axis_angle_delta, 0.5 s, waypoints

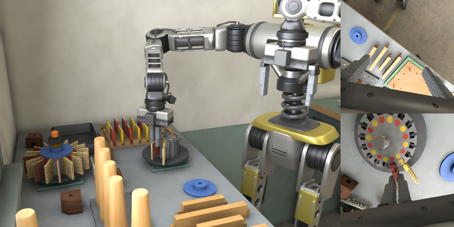R 423 -259 104, 1 0 -100, -36 93 0, 6. L 369 164 347, 0 0 -100, 0 100 0, 110. Base. Camera 1144 577 585, -65 -69 -32, -73 69 0

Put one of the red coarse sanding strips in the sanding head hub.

right position: 0.0 0.0 -1.7; rotation: 0.00 -0.96 0.28 0.1; gripper: 0.0
left position: 0.0 0.0 0.0
base: 0.0 0.0 0.0
